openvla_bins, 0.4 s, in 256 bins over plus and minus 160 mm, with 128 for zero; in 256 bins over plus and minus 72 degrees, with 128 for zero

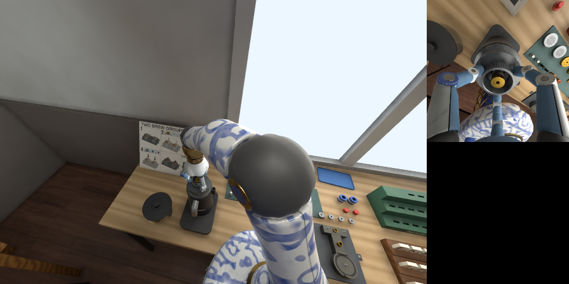R -64 161 665, 0 70 72, 100 3 -3, 58, tips 0 -36 147, 31 21 147, -33 17 147. Base. Camera 845, 0 -70 -71

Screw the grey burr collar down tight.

132 103 113 127 124 124 126 128 123 128 134 130 128 123 132 128 128 128 128
